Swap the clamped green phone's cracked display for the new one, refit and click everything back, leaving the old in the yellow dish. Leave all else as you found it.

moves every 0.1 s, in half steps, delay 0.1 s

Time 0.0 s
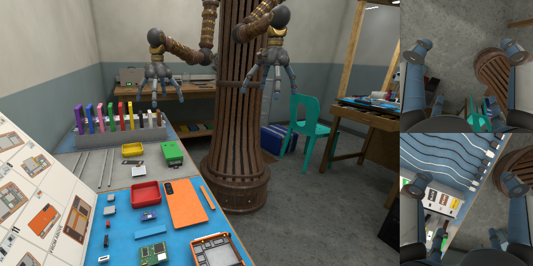C522 R451554499500600500600500496196t500390679i609500679m500609679r391500679e509505583 L577537469500600500400500504195t500610679i610500679m500390679r390500679e561472571

R502498502 L502498502
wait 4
Re490500501
hold
hold
hold
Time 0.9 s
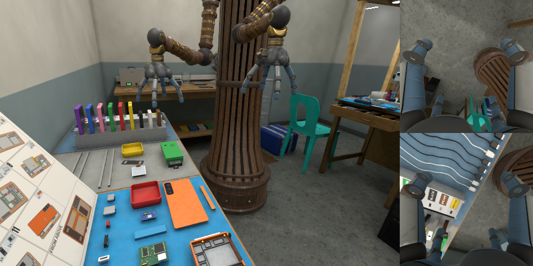C522 R451554499500600500600500496196t500390679i609500679m500609679r391500679e508505584 L577537469500600500400500504195t500610679i610500679m500390679r390500679e560472571

Re490498501
hold
hold
hold
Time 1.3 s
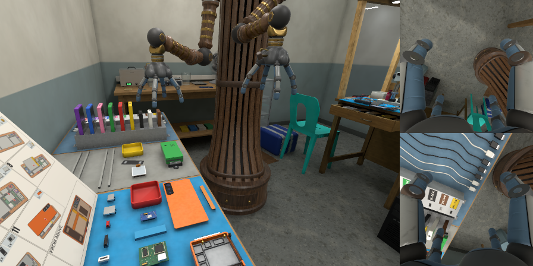C522 R451554499500600500600500496196t500390679i609500679m500609679r391500679e508505584 L577536468500600500400500504195t500610679i610500679m500390679r390500679e561472571

Re490500501
hold
hold
Re488498502
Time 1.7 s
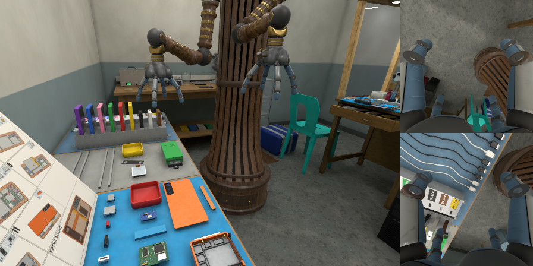C522 R451555499500600500600500496196t500390679i609500679m500609679r391500679e507505585 L577537469500600500400500504195t500610679i610500679m500390679r390500679e561472571

hold
hold
Re488500502
hold
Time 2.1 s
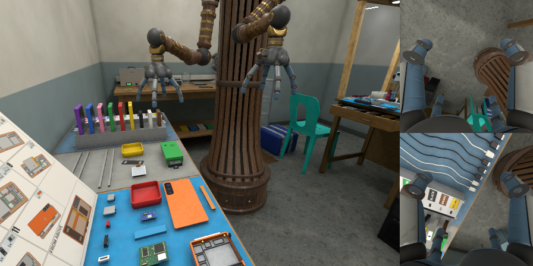C522 R451555499500600500600500496196t500390679i609500679m500609679r391500679e506505585 L577537469500600500400500504195t500610679i610500679m500390679r390500679e561472571

hold
Re486498504
hold
hold
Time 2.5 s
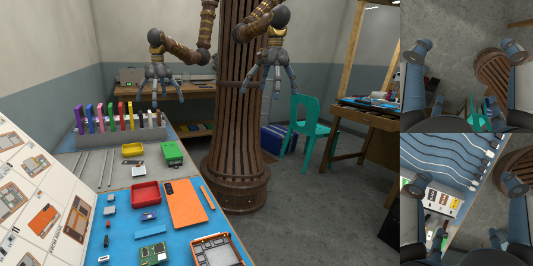C522 R451554499500600500600500496196t500390679i609500679m500609679r391500679e504505586 L577536469500600500400500504195t500610679i610500679m500390679r390500679e560472571

Re484498504
hold
Re483498506
hold
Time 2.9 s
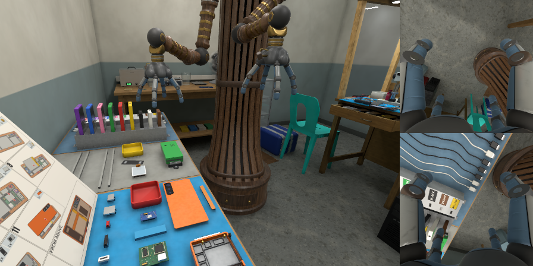C522 R450554499500600500600500496196t500390679i609500679m500609679r391500679e503504587 L577537469500600500400500504195t500610679i610500679m500390679r390500679e561472571

Re481498507
Re477498509
Re475496509
Re475496509
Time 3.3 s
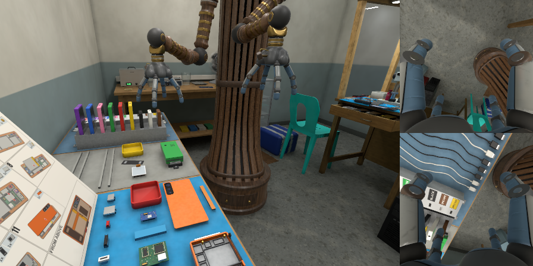C522 R451555499500600500600500496196t500390679i609500679m500609679r391500679e500504589 L577537469500600500400500504195t500610679i610500679m500390679r390500679e561472571

Re473496510
Re471496510
Re467494513
Re463492513
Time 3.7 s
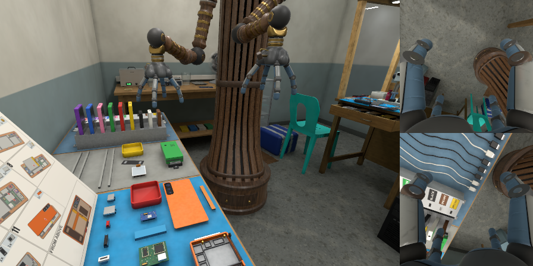C522 R451555499500600500600500496196t500390679i609500679m500609679r391500679e496504591 L577537469500600500400500504195t500610679i610500679m500390679r390500679e560472571

Re460492516
Re458490516
Re456488516
Re452486517
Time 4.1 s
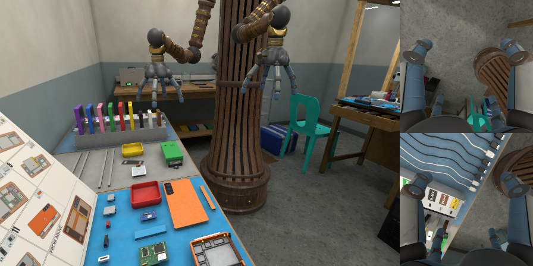C522 R451555499500600500600500496196t500390679i609500679m500609679r391500679e489502594 L577537469500600500400500504195t500610679i610500679m500390679r390500679e560472571

Re450484515
Re450482515
Re449480513
Re447480513
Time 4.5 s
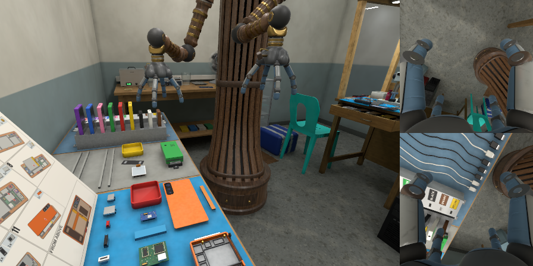C522 R451555499500600500600500496196t500390679i609500679m500609679r391500679e479499598 L577536469500600500400500504195t500610679i610500679m500390679r390500679e561472571

Re447478511
Re447476509
Re446472507
Re448472507
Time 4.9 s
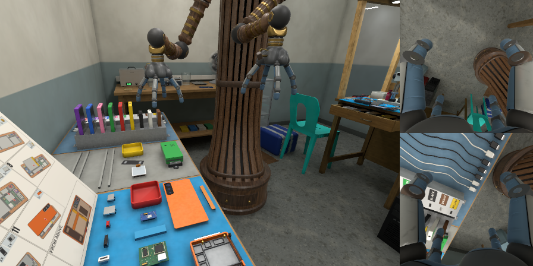C522 R451555499500600500600500496196t500390679i609500679m500609679r391500679e468494601 L577537469500600500400500504195t500610679i610500679m500390679r390500679e561472571

Re448470505
R502496502t500504500i496500500m500496500r504500500e452470503
R502492502t500509500i491500500m500491500r509500500e462476501
R502488502500504500500t500512500i489500500m500488500r511500500e472482500
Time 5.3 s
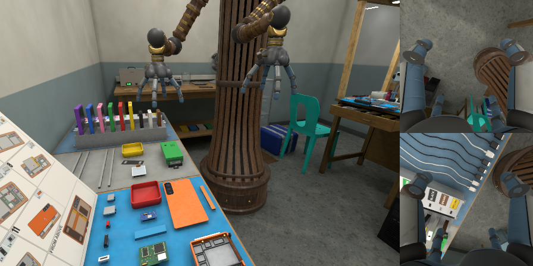C522 R451554499500600500600500496196t500391679i608500679m500609679r391500679e458488603 L577536469500600500400500504195t500610679i610500679m500390679r390500679e561472571

R500484502500514500500t500510500i489500500m500489500r511500500e476482499
R502482502500524498500t500507500i489500500m500489500r511500500e473480498
R502478502500532500500t500505500i489500500m500489500r511500500e482486498
R503474504500536500500t500505500i496500500m500496500r504500500e499502496
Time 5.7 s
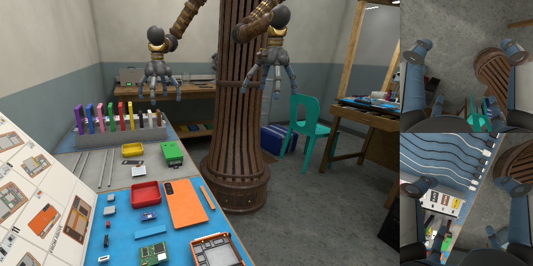C522 R451552499500600500599500486170t500405679i594500679m500594679r406500679e452484603 L577536468500600500400500504195t500610679i610500679m500390679r390500679e561472571

R503468504500538500500t500506500i496500500m500496500r504500500
R502466502500538500500t500501500
R502464502500536500500t500509501i478500500m500478500r522500500
R505462503500536500500t500500499i498500500m500498500r502500500
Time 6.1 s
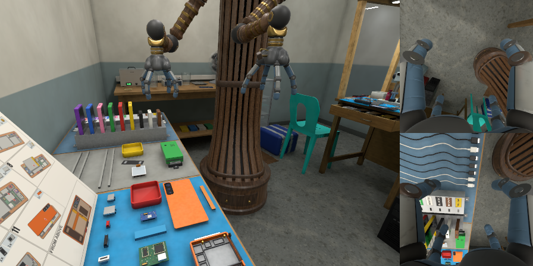C522 R451546499500600500591500458157t500411679i588500679m500588679r412500679e454486603 L577537469500600500400500504195t500610679i610500679m500390679r390500679e561472571

R509464509500538500500t500504500i495500500m500495500r505500500e509506495
R516470514500538500500t500499499i509500499m500509499r491500499e488492504
R521478519500536500500t500501500m500506499e473482512
R526486525500536500500e472480518
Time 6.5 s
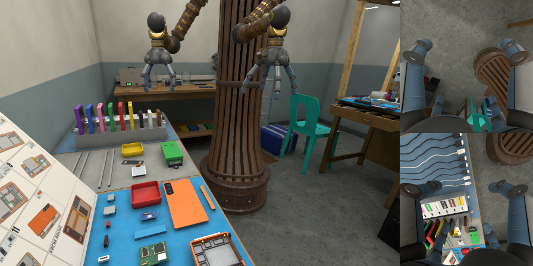C522 R452538500500600500575500434147t500414679i581500679m500580679r419500679e456487603 L577537468500600500400500504195t500610679i610500679m500390679r390500679e561472571

R528492526500538500500e474480520
R530496526500538500500e476478519
R530498526502536498500e474478518
R530498526502536498500e474478516
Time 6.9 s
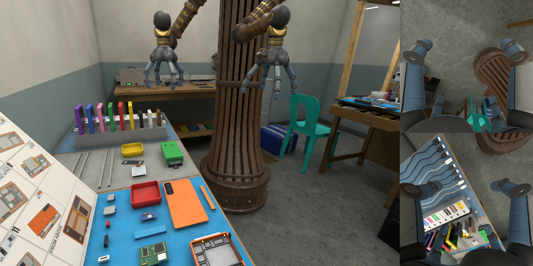C522 R458537505499600499553500415152t500414679i585500679m500585679r415500679e451483608 L577536469500600500400500504195t500610679i610500679m500390679r390500679e560472571

R528498526500538500500e474476518
R530498528500538500500e474476518
R530498528500538498500e470472514
R530498526500536498500e467468511
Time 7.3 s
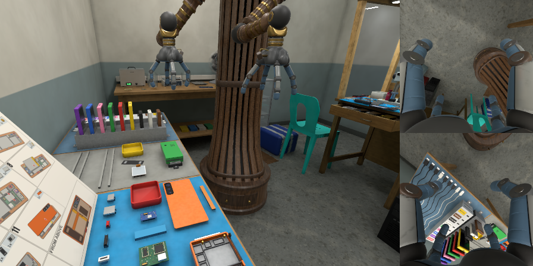C522 R464537511499600500527500404152t500414679i585500679m500586679r415500679e445478613 L577537468500600500400500504195t500610679i610500679m500390679r390500679e561472571

R528498526502536498500e469468508
R530498526500538498500e473470508
R528498524500538500500e477474507
R526498525500536500500e480478505
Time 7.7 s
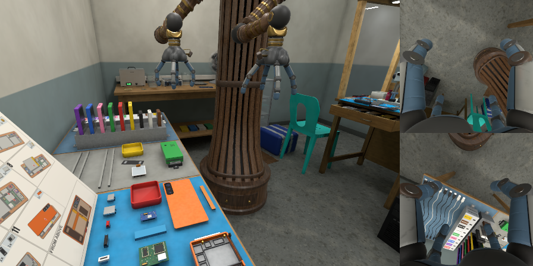C522 R470537516500600500498500400152t500414679i585500679m500586679r415500679e439471616 L577537469500600500400500504195t500610679i610500679m500390679r390500679e561472571

R523498521500536498500e484482504
R521498517500538498500e488486504
R518498516500538498500e490488501
R514498514500538500500e488488498
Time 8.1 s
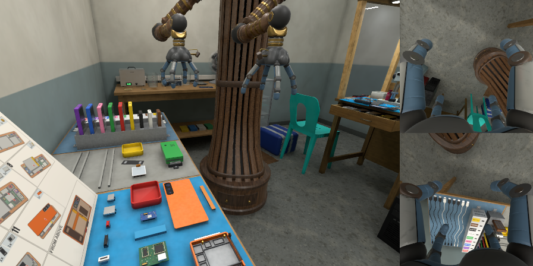C522 R475537520500600500470499405152t500414679i585500679m500586679r415500679e436467617 L577536469500600500400500504195t500610679i610500679m500390679r390500679e561472571

R512498511502536500500e481480493
R509498507500532500500e478474489
R505498503500518500500e485484494
hold
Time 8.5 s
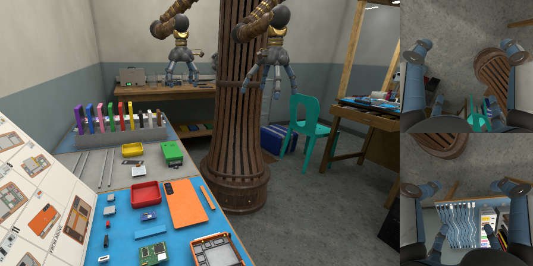C522 R477537522499600500445500416152t500414679i585500679m500586679r415500679e432463616 L577536468500600500400500504195t500610679i610500679m500390679r390500679e561471571

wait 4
R503498504
hold
R503498504
hold
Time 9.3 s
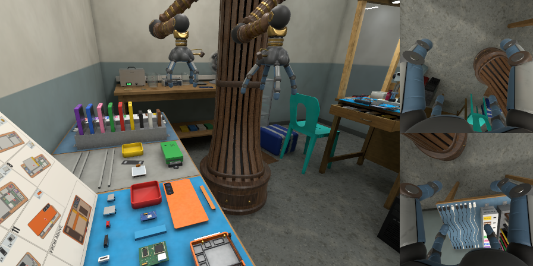C522 R477537523500600500444500417152t500414679i585500679m500586679r415500679e432463616 L577537469500600500400500504195t500610679i610500679m500390679r390500679e561472571

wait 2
B502500500
B507500500
B513500500
B519500500
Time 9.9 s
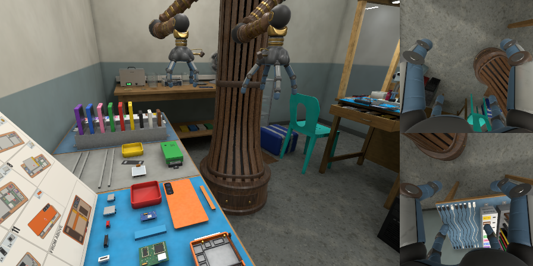C522 R477536521500600500444500417152t500414679i585500679m500586679r415500679e431463615 L577536467500600500400500504195t500610679i610500679m500390679r390500679e561472570

B525501501
B531501501
B535501501
B540501501
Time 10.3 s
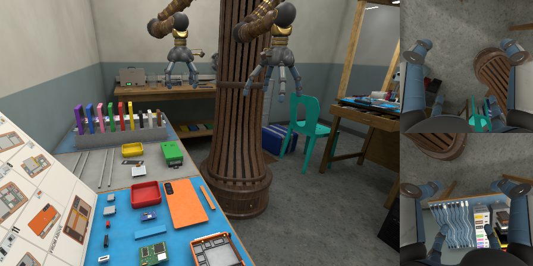C522 R477537509500600500444500417152t500414679i585500679m500586679r415500679e431463604 L577537455500600500400500504195t500610679i610500679m500390679r390500679e561472559

B544501501
B547501501
L502500502 B550501501
B553501501
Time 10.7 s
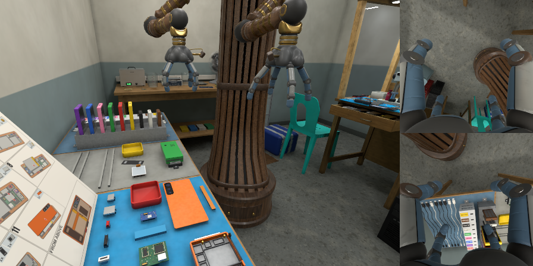C522 R477537489500600500444500417152t500414679i585500679m500586679r415500679e431463585 L577537436500600500400500504195t500610679i610500679m500390679r390500679e560472541

B554501501
B555501502
B556502502
B555502501
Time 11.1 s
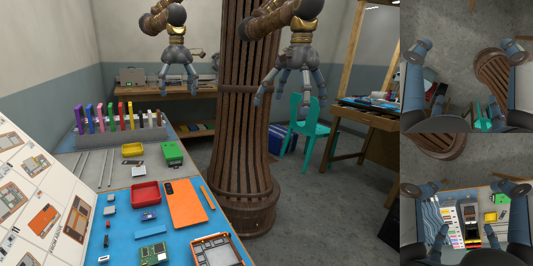C522 R477537465500600500445500417152t500414679i585500679m500586679r415500679e431463561 L577537412500600500400500503195t500610679i610500679m500390679r390500679e560472517

B554501501
B552501501
B550501501
R503498504 B546501501
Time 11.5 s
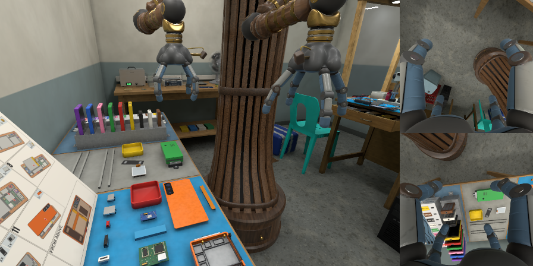C522 R477537441500600500445500417152t500414679i585500679m500586679r415500679e430463537 L577537388500600500400500503195t500610679i610500679m500390679r390500679e560472494

B543501501
B539501501
B534501501
B529501501
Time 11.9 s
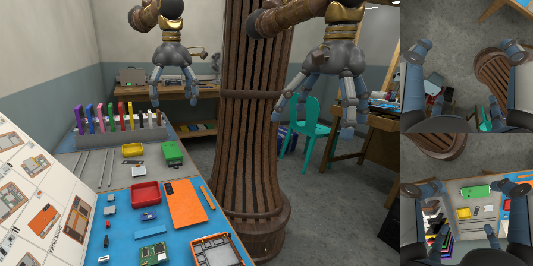C522 R477537423500600500445500417152t500414679i585500679m500586679r415500679e430463517 L578537370500600500400500503195t500610679i610500679m500390679r390500679e560472475

B523500501
B518500500
B512500500
hold
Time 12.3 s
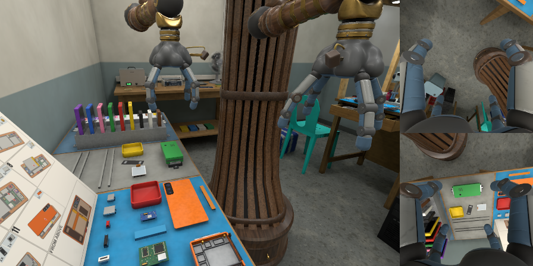C522 R477537413500600500445500416152t500414679i585500679m500586679r415500679e430463507 L578537360500600500400500503195t500610679i610500679m500390679r390500679e560472464

hold
hold
hold
hold
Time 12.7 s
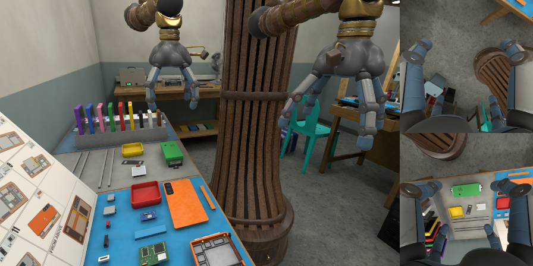C522 R477536413500600500445500416152t500414679i585500679m500586679r415500679e430463505 L578536360500600500400500503195t500610679i610500679m500390679r390500679e560472463

hold
R499508494t500507500i495500500m500495500r505500500e493494491
R499520492t500513500i490500500m500490500r510500500e483484482
R499546494t500513500i487500500m500487500r513500500e469464468
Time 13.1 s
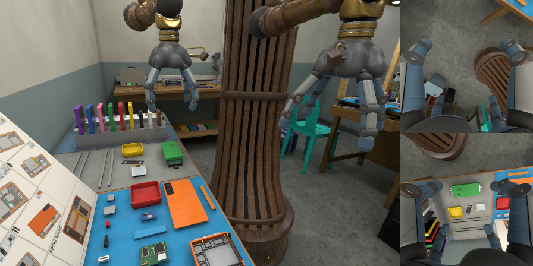C522 R477538412500600500445500416146t500418679i583500679m500583679r417500679e430463504 L578537360500600500400500502195t500610679i610500679m500390679r390500679e560472462

R500572498t500507500i487500500m500487500r513500500e459450451
R498588498t500503500i495500500m500495500r505500500e471466453
R500594498t500502500i495500500m500495500r505500500e498502472
R502592500m500497500
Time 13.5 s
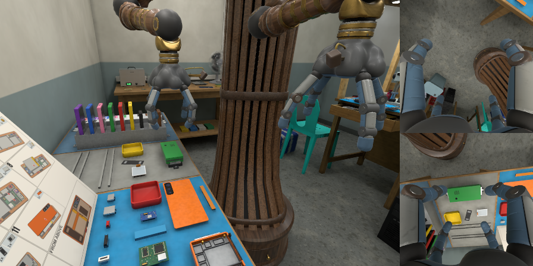C522 R476555410499600501445500416124t500428679i571500679m500571679r429500679e423455495 L578537360500600500400500503195t500610679i610500679m500390679r390500679e560472462

R502584502t500499500i499500500m500499500r501500500
R500562502t500508499i488500499m500488499r512500499
R502540502t500502500i499500500m500499500r501500500
R500518500t500507499i491500499m500491499r509500499
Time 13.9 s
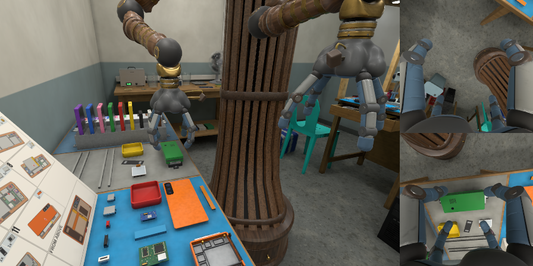C522 R476571410500600501445500416113t500432679i564500678m500565678r436500678e427461493 L578537360500600500400500503195t500610679i610500679m500390679r390500679e560472463

Rt500499501i505500501m500504501r495500501
R502498502t500499500
hold
Ri502500500r498500500
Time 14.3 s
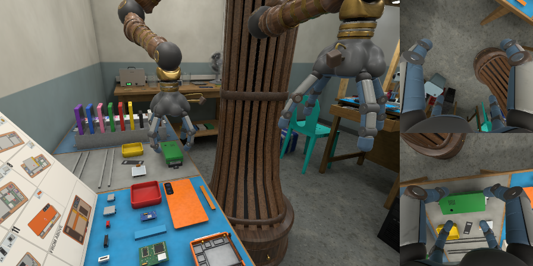C522 R476573410500600500445500416114t500433679i567500679m500566679r433500679e428462493 L578537360500600500400500503195t500610679i610500679m500390679r390500679e560472462

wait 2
R502516502
R502534502
R502538502
R500532502
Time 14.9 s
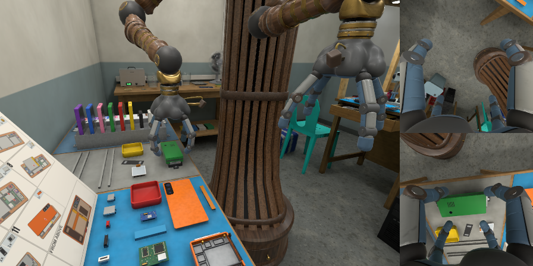C522 R476577410500600500445500416115t500432679i568500679m500567679r432500679e430464492 L578537360500600500400500503195t500610679i610500679m500390679r390500679e560472462

R502518502
hold
hold
hold
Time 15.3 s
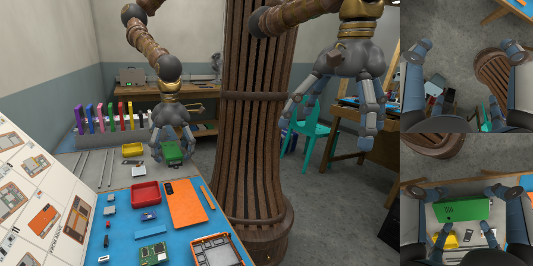C522 R476581410500600500445500416115t500432679i568500679m500567679r432500679e431466492 L578537360500600500400500503195t500610679i610500679m500390679r390500679e560472463

hold
Rt500506500i494500500m500494500r506500500
Rt500511500i489500500m500489500r511500500
Rt500512500i488500500m500488500r512500500
Rt500512500i488500500m500487500r500500499
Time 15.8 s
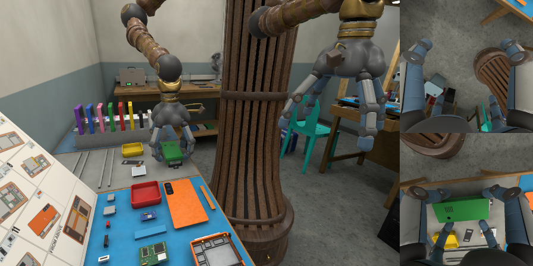C522 R476581410500600500445500416101t500440679i561500679m500560679r438500679e431466492 L578537360500600500400500503195t500610679i610500679m500390679r390500679e560472462

Rt500512500i501500500m500487500r498499500
Rt500512500m500487499
Ri498501499m500492500r501499500
Rt500508496i478501495m500484494r519500496
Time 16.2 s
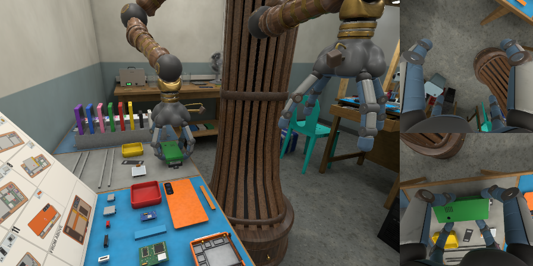C522 R476581410500600500445500416077t500453679i561499679m500549680r437500679e431466492 L578537360500600500400500503195t500610679i610500679m500390679r390500679e560472462

Rt500523489i456501484m500463482r542500486
Rt500536480i442501471m501446467r558499473
Rt500537480i447505472m502447467r552495475
Ri457513477m507450469r543487479
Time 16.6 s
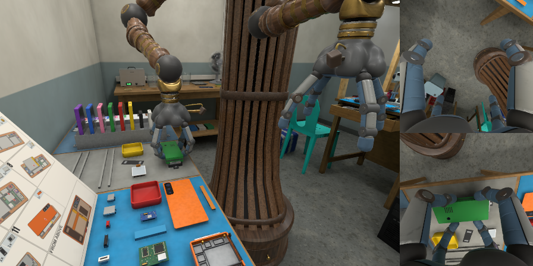C522 R477582410500600500445500416067t500456677i542489674m493542676r454512675e431466492 L578537360500600500400500503195t500610679i610500679m500390679r390500679e560472463

Ri466520482m513453471r535479483 L503498504
Rt500535481i466522483m514453471r535477483
Ri466524482m515453471r536475483
Rt500531485i470526485m516457476r531472486
Rt500528486i473528486m517460478r528470487
Rt500527487i475530488m518462480r526468488
Rt500526488i476532488m519463480r524466488
